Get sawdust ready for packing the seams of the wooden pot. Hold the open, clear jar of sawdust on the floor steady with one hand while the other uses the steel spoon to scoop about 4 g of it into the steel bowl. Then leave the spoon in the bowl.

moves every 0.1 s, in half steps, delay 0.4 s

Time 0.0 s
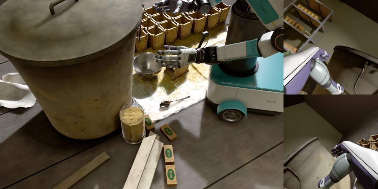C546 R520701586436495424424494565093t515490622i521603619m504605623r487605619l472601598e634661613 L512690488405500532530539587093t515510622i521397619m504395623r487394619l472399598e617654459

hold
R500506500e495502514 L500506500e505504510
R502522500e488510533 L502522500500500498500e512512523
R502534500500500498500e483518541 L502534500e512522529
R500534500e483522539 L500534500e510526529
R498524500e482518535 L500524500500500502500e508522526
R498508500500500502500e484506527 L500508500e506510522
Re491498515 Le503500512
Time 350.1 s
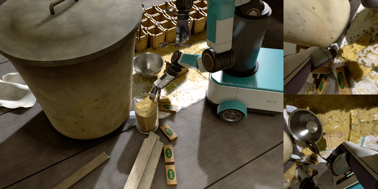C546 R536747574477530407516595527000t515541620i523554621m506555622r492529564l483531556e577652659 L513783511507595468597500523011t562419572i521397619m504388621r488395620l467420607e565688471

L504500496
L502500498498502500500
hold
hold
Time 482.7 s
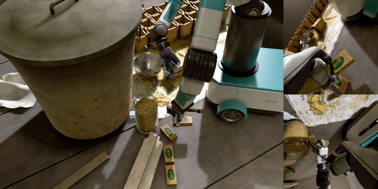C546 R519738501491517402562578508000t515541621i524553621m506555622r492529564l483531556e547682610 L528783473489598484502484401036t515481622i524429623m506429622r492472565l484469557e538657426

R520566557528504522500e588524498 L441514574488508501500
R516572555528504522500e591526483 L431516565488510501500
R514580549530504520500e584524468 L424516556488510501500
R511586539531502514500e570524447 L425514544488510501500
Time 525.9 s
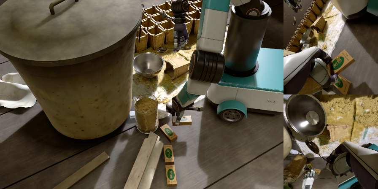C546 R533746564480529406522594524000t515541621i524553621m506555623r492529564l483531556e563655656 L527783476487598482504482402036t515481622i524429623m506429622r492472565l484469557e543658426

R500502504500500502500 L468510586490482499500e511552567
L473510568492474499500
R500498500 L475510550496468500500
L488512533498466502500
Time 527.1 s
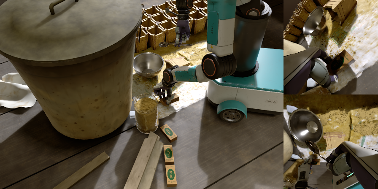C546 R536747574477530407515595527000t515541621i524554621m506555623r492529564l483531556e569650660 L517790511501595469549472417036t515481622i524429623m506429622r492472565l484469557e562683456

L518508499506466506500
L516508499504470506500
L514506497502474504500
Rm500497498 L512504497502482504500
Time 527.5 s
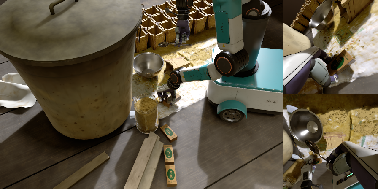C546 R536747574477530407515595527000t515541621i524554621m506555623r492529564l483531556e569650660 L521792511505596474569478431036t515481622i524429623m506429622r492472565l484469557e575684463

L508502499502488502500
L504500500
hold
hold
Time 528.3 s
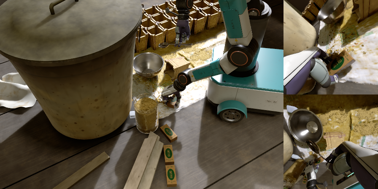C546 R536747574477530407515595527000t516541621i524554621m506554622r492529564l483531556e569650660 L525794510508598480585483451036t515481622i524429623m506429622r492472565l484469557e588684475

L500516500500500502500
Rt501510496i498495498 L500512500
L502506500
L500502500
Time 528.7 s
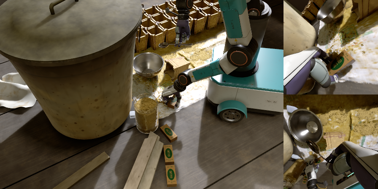C546 R536747574477530407515595527000t516541621i524554621m506554622r492529564l483531556e569650660 L526795510508598480585483450036t515481622i524429623m506429622r492472565l484469557e588684476

L490500503500494500500
Ri499493498 L478498506500488500500
L474498508500484500500
L470500506500484500500
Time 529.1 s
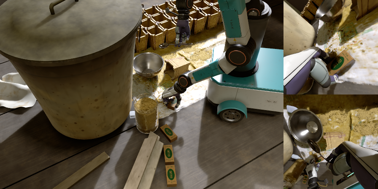C546 R536747574477530407515595527000t516541621i524555621m506554622r492529564l483531556e569650660 L526798510507598480585484450036t515481622i524429623m506429622r492472565l484469557e587685478

L471500508500486500500
L470498506500488500500
L471498508500490500500
L470500506500492500500
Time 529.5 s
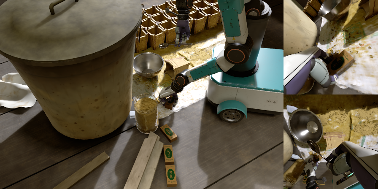C546 R536747574477530407515595527000t516541621i524554621m506555622r492529564l483531556e569650660 L521798511509598481590484459036t515481622i524429623m506429622r492472565l484469557e586686482

L474500506500494500500
L476498506498496500500
L488492503498502496500
L498486500495508490500
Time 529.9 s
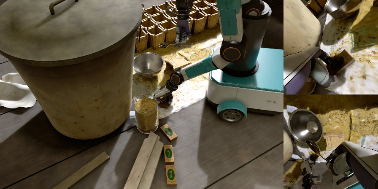C546 R536747574477530407515595527000t516541621i524554621m506555622r492529564l483531556e569650660 L515798513511598482593483466036t515481622i524429623m506429622r492472565l484469557e583687488

R500498500 L506480500493516484500e482502447
L504476504493520480500e467502436
L500476504490524479500e456500443
L497478508489526481500e447500458
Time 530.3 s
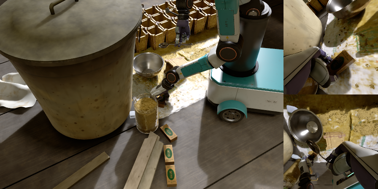C546 R536747574477530407515595527000t516541621i524554621m506555622r492529564l483531556e569650660 L511797514513597480593481467036t515481622i524429623m506429622r492472565l484469557e579688489

L495482508487526483500e450502474
L493482509487528483500e457504489
L493480509489528483500
L491480509489528483500
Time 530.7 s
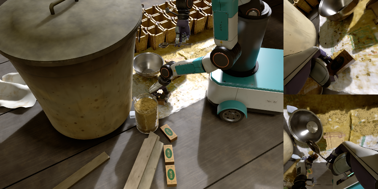C546 R536747574477530407515595527000t516541621i524554621m506555622r492529564l483531556e569650661 L512792514522593471582466455036t515481622i524429623m506429622r492472565l484469557e573689478

L488484507489528485500e467502512
R500500496 L488490505493530488500e473502510
R499504480504500498500 L488496503499532492500
R497510458510500493500 L484500497502532496500
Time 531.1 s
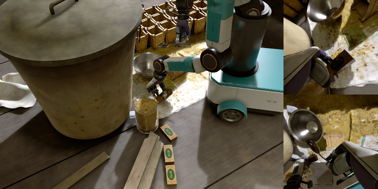C546 R536747574477530407515595527000t516541621i524554621m506555622r492529564l483531556e569650661 L511788515526586457566451443036t515481622i524429623m506429622r492472565l484469557e564689474

R493514434513500491500e521562456 L481504493506532500500
R490520418517500489500e527582436 L479508493510532503500
R491522408521502488500e524590418 L479512489512532503500
R489524407523502488500t500509496i498493498m500497499e519590402 L479512491512532503500
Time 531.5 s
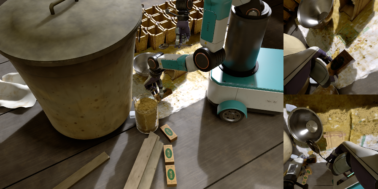C546 R535748571477532408517594529000t516541621i524554621m506555622r492529564l483531556e570651660 L508786516521582448547444432036t515481622i524429623m506429622r492472565l484469557e557689475

R489534409523500488500e518586388 L481510491512532503500
R490546416523500490500e517578376 L481510491512532503500
R489562433524498494500e519564374 L481512489512532503500
R486578451524498496500e519550376 L481512489512532503500
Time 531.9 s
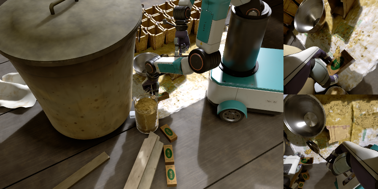C546 R534753553480546414525588541000t516541621i524554621m506555622r492529564l483531556e574668647 L502788514507586450529450418036t515481622i524429623m506429622r492472565l484469557e552688471

R488588467524498498500e504536389 L481510489510528503500
R490590475522496500500 L483506491510524503500
R489584481520496501500 L490504495508518501500
R489572483516496501500 L492504495504512502500
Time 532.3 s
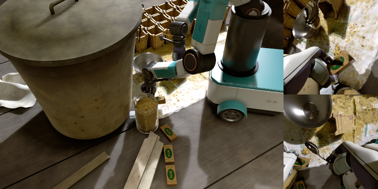C546 R531766537485562423530577556000t515541621i524553621m506555623r492529564l483531556e578684621 L498791513493591458509459409036t515481622i524429623m506429622r492472565l484469557e545686467

R491552489512498501500
R496532494510500501500
R498514498
R500504500
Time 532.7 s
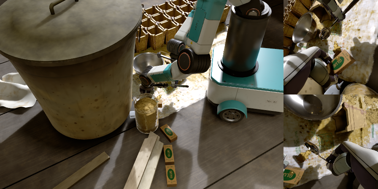C546 R529785532487573433528568568000t515541621i524553621m506555623r492529564l483531556e575690599 L494793511485593466494465407036t515481622i524429623m506429622r492472565l484469557e540684464

hold
hold
R506506504500496500500 L500508500
R513514509500492500500 L502518500
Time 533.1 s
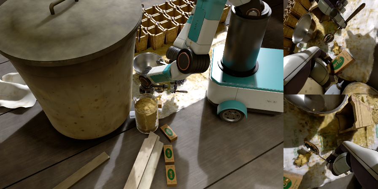C546 R528792531487576437528564572000t515541621i524553621m506555623r492529564l483531556e571691590 L494793511484593466493465407036t515481622i524429623m506429622r492472565l484469557e539684464

R511518507 L500518500
R504518502500496500500 L500514500
R498510494500492500500
R495502492500486500500t502510496i499495498 L500502502
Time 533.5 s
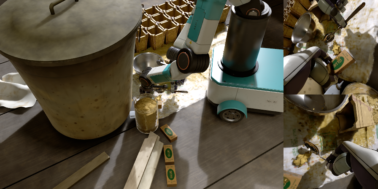C546 R529793531489576437526564572000t515541621i524553621m506555623r492529564l483531556e571691590 L494794511484593466493465407036t515481622i524429623m506429622r492472565l484469557e539684465

R493500486500482502500 L501500508504502500500
R490500479498478502500e473496488 L503500516510504499500
R488500473496480502500 L505498520512504499500
R486500473496484502500 L505500520512502499500
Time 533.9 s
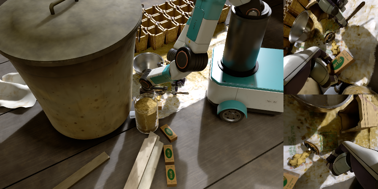C546 R530796531492576436522564574000t515541621i524553621m506555623r492529564l483531556e570690588 L494797511484593466493465407036t515481622i524429623m506429622r492472565l484469557e538685467

R486500473494488502500 L503500518512502499500
R486502479492492503500 L503500514508502499500
R493500488484500499500 L501498508504502500500
R498498500474504496500
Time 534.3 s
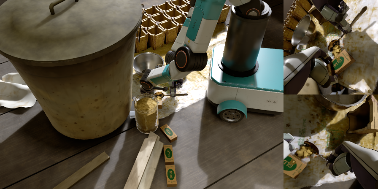C546 R528797526501575434510566575000t515541621i524553621m506555623r492529564l483531556e565690585 L495797515484595473491472405036t515481622i524429623m506429622r492472565l484469557e538685468

R501498508468506494500
R500498506468506494500
R500498506468506494500
R500496504468508496500 L502498500
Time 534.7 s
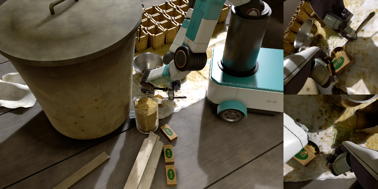C546 R526797522503568427508573568000t515541621i524553621m506555623r492529564l483531556e562689582 L495797518484596478489477403036t515481622i524429623m506429622r492472565l484469557e537685469

R504494504470508504500 L504492500
R510488503473506512500 L506484500
R518478501475506516500 L512472497
R522468498473506516500 L516462497
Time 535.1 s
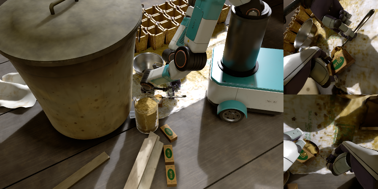C546 R526796523502548412514587548000t515541621i524553621m506555623r492529564l483531556e563689588 L495797517484596478489477403036t515481622i524429623m506429622r492472565l484469557e537685469

R524464498473504516500e549502535 L520454497
R524462498475504516500e544500527 L520450497
R520466497477504514500e543498513 L520454497
R518474497481502511500 L516462497
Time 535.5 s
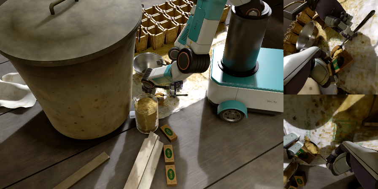C546 R528791522494529404508596528000t515541621i524553621m506555623r492529564l483531556e570690592 L498793517484596478490477403036t515481622i524429623m506429622r492472565l484469557e540684464

R512486497488500507500 L510480497
R504494498494500502500
L502500498
hold
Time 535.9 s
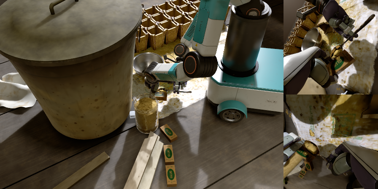C546 R533783522489510401498599511000t515541621i524553621m506555623r492529564l483531556e580690597 L502783516484596478489477403036t515481622i524429623m506429622r492472565l484469557e544681455

hold
hold
hold
hold
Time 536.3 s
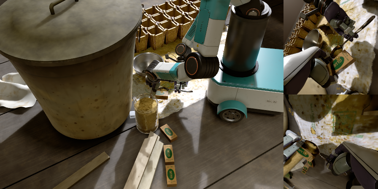C546 R534782522489506401497600507000t515541621i524553621m506555623r492529564l483531556e583690597 L503781516484596478489477403036t515481622i524429623m506429622r492472565l484469557e546681453

R500498500
L500498500
hold
hold
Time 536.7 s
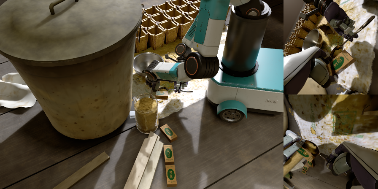C546 R533782522489506401497600507000t515541621i524553621m506555623r492529564l483531556e582690597 L503781516484596478489477403036t515481622i524429623m506429622r492472565l484469557e546681453

hold
hold
hold
hold
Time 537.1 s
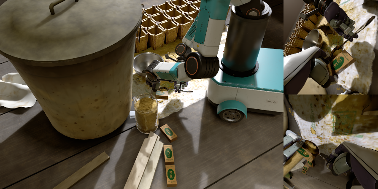C546 R534782522489506401497600507000t515541621i524553621m506555623r492529564l483531556e583690597 L503781516484596478489477403036t515481622i524429623m506429622r492472565l484469557e546681453

hold
hold
Rt502510496i498494498m500496498
L500500500
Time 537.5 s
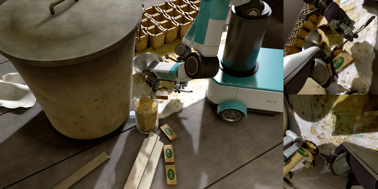C546 R533782522489506401497600507000t515541621i524553621m506555623r492529564l483531556e583690597 L503781516484596478489477403036t515481622i524429623m506429622r492472565l484469557e546681453

R502494504500502502500 L500500496498498500500
R503478516502506504500 L499502486492496501500
R504462524504510506500 L506504473488494501500
R502448522503512508500 L529508462490492501500
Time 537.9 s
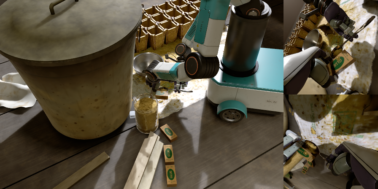C546 R533782522489506401497600507000t515541621i524553621m506555623r492529564l483531556e582690597 L503781516484596478489477403036t515481622i524429623m506429622r492472565l484469557e546681453

R496440506503512508500 L553512452496490502500
R489444483502508506500 L572512449504492502500
R481454459 L578508446510494499500
R476462448 L570504435510494499500
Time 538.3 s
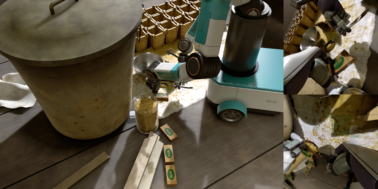C546 R534778525484508402494599509000t515541621i524553621m506555622r492529564l483531556e588689603 L503782513485595473492472404036t515481622i524429623m506429622r492472565l484469557e547681453

R478464447 L555500422510494501500
R478466447 L538498413512496501500
R479470451 L524496414510498499500
R488478465 L514494437506498500500
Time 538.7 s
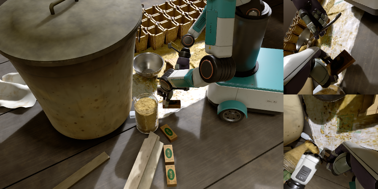C546 R530765520478509403491599511000t515541621i524553621m506555622r492529564l483531556e594687607 L519784500486596475499474403036t515481622i524429623m506429622r492472565l484469557e557676444

R494488478 L507496463
R497490482 L508498473502498500500
R495490482 L506496475504500500500
R493490484 L506496475504500498500
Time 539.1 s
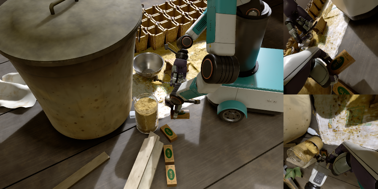C546 R526758509478508403491599511000t515541621i524553621m506555622r492529564l483531556e594689598 L527784482487597481502481402036t515481622i524429623m506429622r492472565l484469557e556666431

R493490484 L504500472502498500500e432478497
R492490478 L507498465502498500500e430478501
R489484463498502496500 L514494447504498500500e436474501
R486478447498500494500 L517494435506498500500
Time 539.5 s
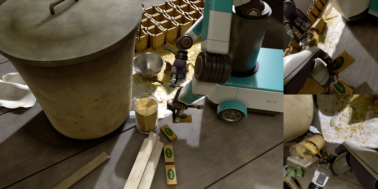C546 R525757505478508403491599511000t515541621i524553621m506555622r492529564l483531556e595689595 L528783476487598484502484401036t515481622i524429623m506429622r492472565l484469557e548660427

R486478439499500492500e480502451 L518494447506498498500
R485482437499500490500e478502449 L512496467
R487486435497500488500e476500448 L505498486
R487486437497500486500e465500458
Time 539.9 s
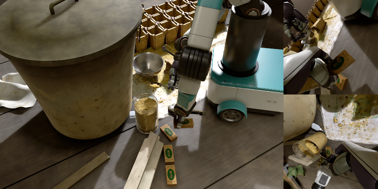C546 R523754499478508403493599510000t515541621i524553621m506555622r492529564l483531556e594690590 L530782466486598486504486401036t515481622i524429623m506429622r492472565l484469557e534655426

R486484443495502482500e454500473 L502500500
R485486455492504476500e449500486
R484488477488504471500e446502506
R486490495486506467500e445502522
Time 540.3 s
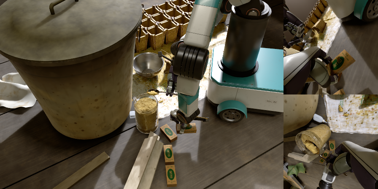C546 R520750484479508403501600508000t515541621i524553621m506555622r492529564l483531556e589690579 L532782460487598488505488401036t515481622i524429623m506429622r492472565l484469557e531653426

R486490505486508467500e446500528
R484490505486506467500e448498528
R484490503486506467500e453498517
R484490503486506467500e459496513
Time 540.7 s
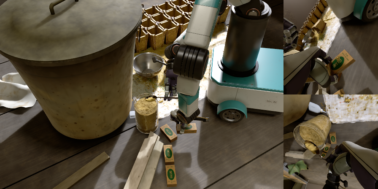C546 R516747477477506403517599502000t515541621i524553621m506555622r492529564l483531556e578690576 L532782460487598488505488401036t515481622i524429623m506429622r492472565l484469557e531653426

R484488503486506467500e465494509
R486490503486506467500e466494506
R486488501486508467500e464492507
R486490501486508467500e464492507
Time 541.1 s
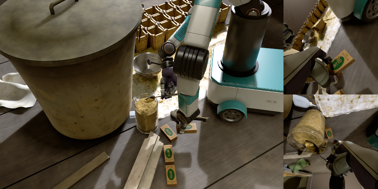C546 R513745477472501404544589488000t515541621i524553621m506555622r492529564l483531556e567690581 L532782460487598488505488401036t515481622i524429623m506429622r492472565l484469557e531653426

R486490503486506467500e464492505
R484488503486506467500e466490502
R484488501486508469500e468490500
R486490501486508469500e472490498
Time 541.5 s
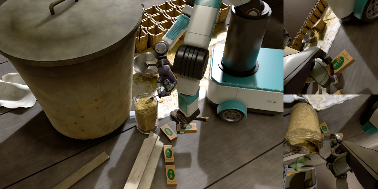C546 R509743478466499406564573476000t515541621i524553621m506555622r492529564l483531556e559688583 L532782460487598488505488401036t515481622i524429623m506429622r492472565l484469557e531653426

R486490501484506467500e474490496
R486488501484506467500e473490494
R486488503488506471500e479490493
R488490503488506475500e485492493
